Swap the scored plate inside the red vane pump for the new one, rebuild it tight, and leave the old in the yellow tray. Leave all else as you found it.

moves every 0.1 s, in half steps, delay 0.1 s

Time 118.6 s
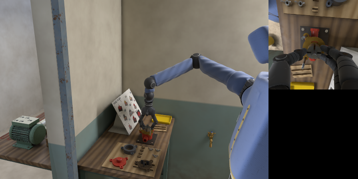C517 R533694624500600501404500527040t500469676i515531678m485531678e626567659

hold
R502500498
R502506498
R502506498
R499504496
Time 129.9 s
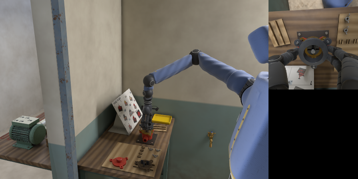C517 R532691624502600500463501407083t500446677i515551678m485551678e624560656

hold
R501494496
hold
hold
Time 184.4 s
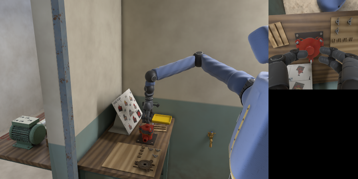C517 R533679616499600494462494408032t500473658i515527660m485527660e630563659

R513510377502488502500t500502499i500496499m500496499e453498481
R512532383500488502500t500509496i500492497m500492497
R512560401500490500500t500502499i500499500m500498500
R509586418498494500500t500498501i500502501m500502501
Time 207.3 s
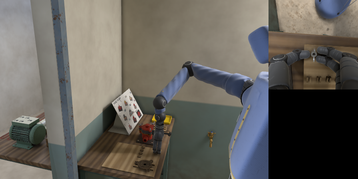C517 R549717578499600495474495404016t500480659i515519660m485518661e613582654

Rt500503500i500495500m500494500
Rt500504500i500495500m500494500
Rt500504500i500495500m500494500
Rt500499500i500495500m500500499
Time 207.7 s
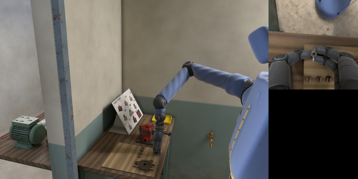C517 R549717578498600495474495404008t500483659i515514661m485512661e613582654

Rt500501499i500499499m500498498
Rt500503497i500499498m500497497
Rt500505497m500496498
Ri500498499
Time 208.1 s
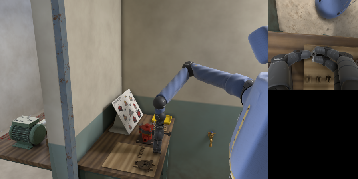C517 R549717578499600495474495404007t500482658i515513660m485512660e613582654

Rm500496499
Ri500497499
hold
hold
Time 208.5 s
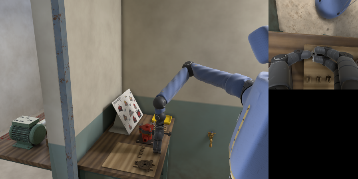C517 R549717578499600495474495404007t500483658i515513660m485512661e613582654

R502488498
R502476498
R502464498
R502458498
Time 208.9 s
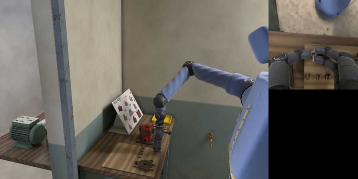C517 R549713578498600495474495404007t500483658i515513660m485512661e614580655

R502462498e509478502
R500472498
R502486498
R502494498
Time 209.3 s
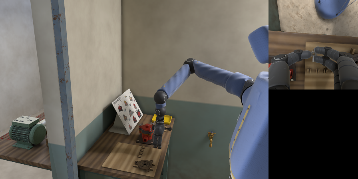C517 R549707578498600495474495404007t500483658i515513660m485512661e615576655

hold
hold
R499486504500504500500
R495470513500508500500
R489450527500516500500
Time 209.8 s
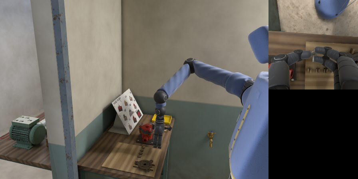C517 R549705579498600495472495404007t500483658i515513660m485512661e617575656

R486432540502524500500
R483416553502532500500e544460513
R476412562500540500500e545460511
R470432578500548498500e544478513
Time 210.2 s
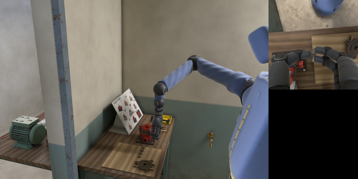C517 R545690589497600496453495412007t500483658i515513660m485512661e626567658

R466462589500554498500e535494511
R470490580502548500500
R478506560502536502500
R489516533502522502500
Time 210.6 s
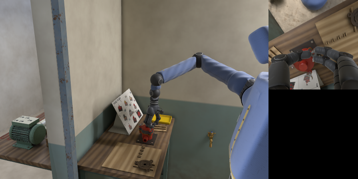C517 R538684607496600496424495435007t500483658i515513660m485512661e632567660

R496520511
R500512500502502500500
R501502496
hold
